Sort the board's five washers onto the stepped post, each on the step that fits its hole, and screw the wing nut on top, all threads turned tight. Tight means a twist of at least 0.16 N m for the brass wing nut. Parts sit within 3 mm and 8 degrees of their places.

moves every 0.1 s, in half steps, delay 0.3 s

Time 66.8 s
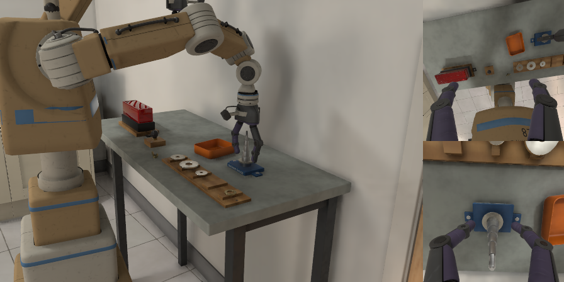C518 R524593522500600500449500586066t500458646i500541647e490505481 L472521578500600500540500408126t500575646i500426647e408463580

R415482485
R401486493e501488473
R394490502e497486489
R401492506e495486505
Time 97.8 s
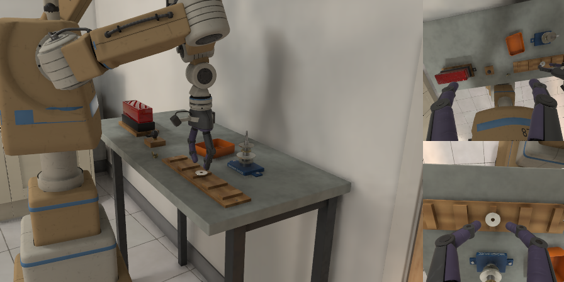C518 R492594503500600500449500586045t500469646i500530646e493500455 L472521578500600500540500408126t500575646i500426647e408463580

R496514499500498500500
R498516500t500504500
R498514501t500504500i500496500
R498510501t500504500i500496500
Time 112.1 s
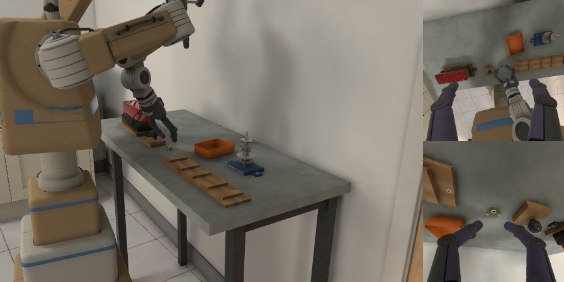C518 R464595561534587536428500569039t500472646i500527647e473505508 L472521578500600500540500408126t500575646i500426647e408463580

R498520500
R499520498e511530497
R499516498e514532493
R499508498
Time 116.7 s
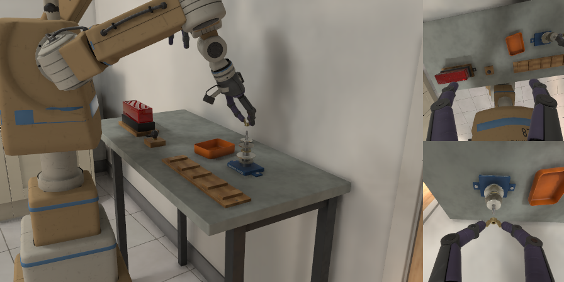C518 R524571522543587526449500586027t500478646i500522646e491495453 L472521578500600500540500408126t500575646i500426647e408463580

hold
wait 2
R495496503
hold
hold
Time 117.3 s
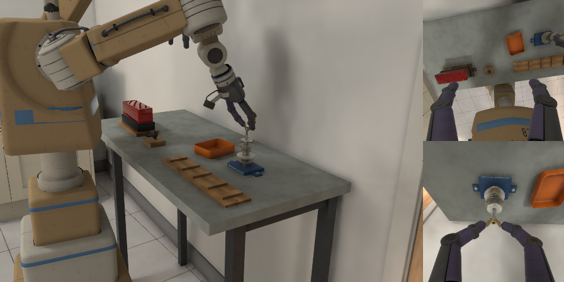C518 R524573521543586526449500586027t500478646i500522646e491495453 L472521578500600500540500408126t500575646i500426647e408463580

hold
R498498501
hold
R498500501
R498504501
R498506501
R496504501
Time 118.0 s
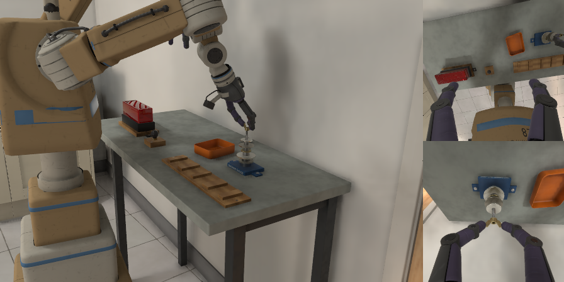C518 R524573522543586526449500586027t500478646i500522646e491495453 L472521578500600500540500408126t500575646i500426647e408463580

R496504501
R498504501
R498502501
hold
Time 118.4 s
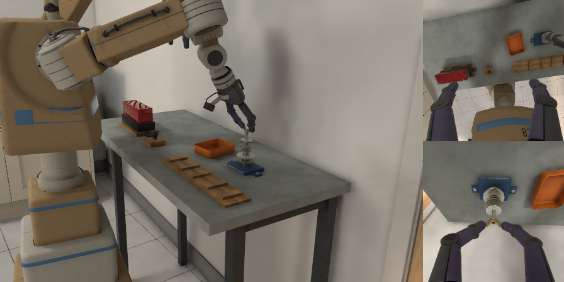C518 R524575522543587526449500586027t500478646i500522646e491496454 L472521578500600500540500408126t500575646i500426647e408463580

hold
Rt500504499i500494498
Rt500501500i500500501
Rt500498500i500502500
Rt500496500i500504500
Rt500496500i500504500
hold
Ri500503500
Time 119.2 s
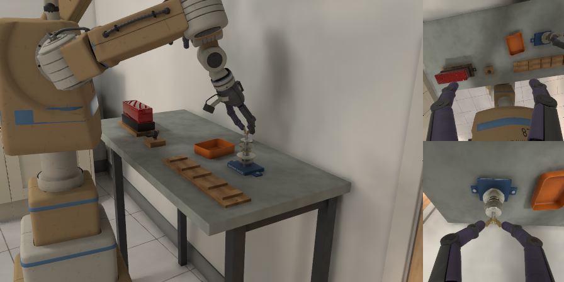C518 R524576522543586526449500586031t500476646i500523647e492497454 L472521578500600500540500408126t500575646i500426647e408463580

Rt500499500
R501496502496500507500
R508498508489500520500
R512498518483500527500
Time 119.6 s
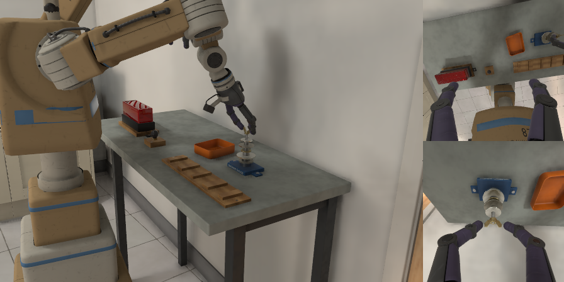C518 R524576522543586526449500586038t500472646i500527647e492497454 L472521578500600500540500408126t500575646i500426647e408463580

R512496526480500528500
R507496529482500529500
R498496524482502529500
R491496512482498529500e474502601
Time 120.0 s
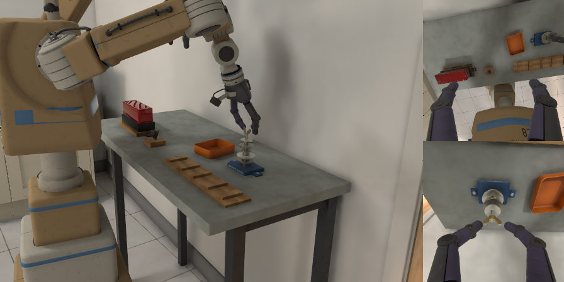C518 R527576525526595516449500586039t500472646i500528647e491496465 L472521578500600500540500408126t500575646i500426647e408463580

R490496499482490529500e466506599
R488494491486484521500
R481494485494482509500
R476496481498484500500
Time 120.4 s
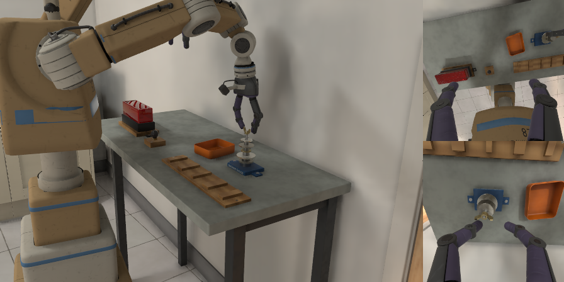C518 R525576527504600503446500584039t500472646i500528647e486497485 L472521578500600500540500408126t500575646i500426647e408463580

R471498484500484500500
R468498490500484500500
R466498495500484500500
R468498502500484500500
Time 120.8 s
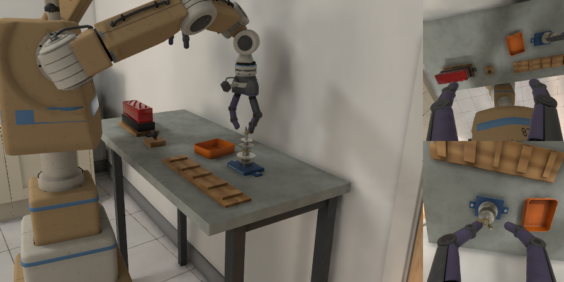C518 R521576525500600500435500576041t500471646i500528647e486495483 L472521578500600500540500408126t500575646i500426647e408463580

R473498510500482502500
R482498514500482502500t500504499
R491498518500484500500
R499498520500484500500t500505499
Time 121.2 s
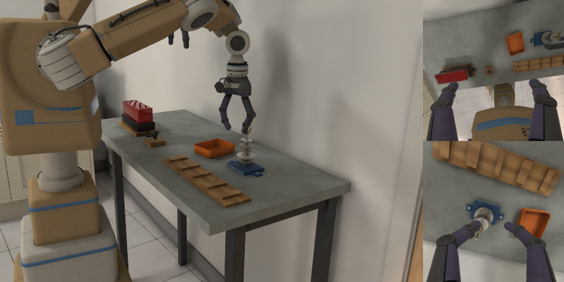C518 R516576525500600500426500567043t500469647i500528647e486493479 L472521578500600500540500408126t500575646i500426647e408463580

R506498518500482500500
R513498516500482500500t500504499
R518498511500484498500
R521498505500482498500t500499500
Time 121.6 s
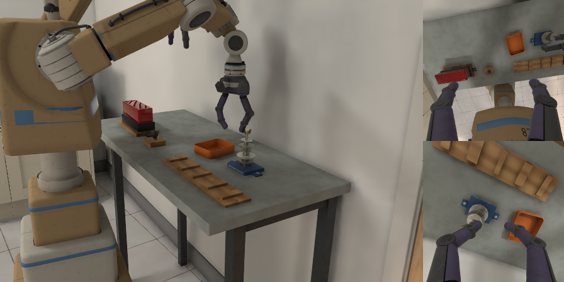C518 R516576528499600500418500557038t500473646i500528647e485493484 L472521578500600500540500408126t500575646i500426647e408463580

R521498497500482500500t500497501
R518498488500482500500t500496502
R511498480500484498500t500495502
R505498474500484498500t500494502
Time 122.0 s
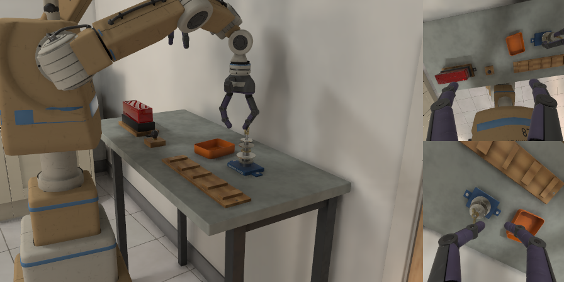C518 R520576530499600500411500545035t500476645i500528647e483495488 L472521578500600500540500408126t500575646i500426647e408463580

R497498472500484500500t500494501
R491498471500484500500t500494501
R485498471500482500500
R478498474500484500500
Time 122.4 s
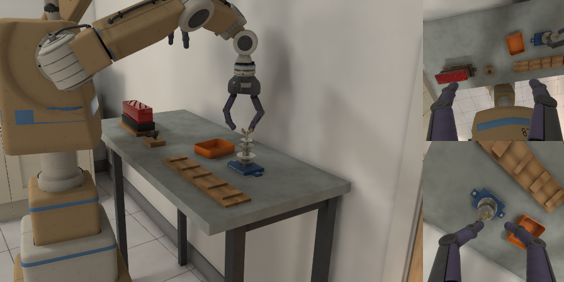C518 R522576525500600500406500534039t500472646i500528647e485493484 L472521578500600500540500408126t500575646i500426647e408463580

R474496479500484500500
R472496487500484500500t500502499
R474498497500484502500t500504499
R476498504500484502500t500505499
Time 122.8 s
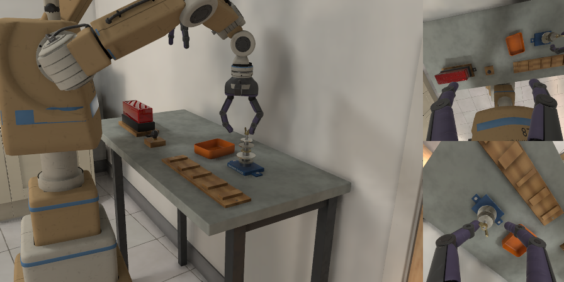C518 R519576520500600500402500521045t500466647i500528647e486490476 L472521578500600500540500408126t500575646i500426647e408463580

R481498512500482500500t500506499
R488496515500482500500t500507499
R493496521500482500500t500507499
R501496529500482500500t500507499
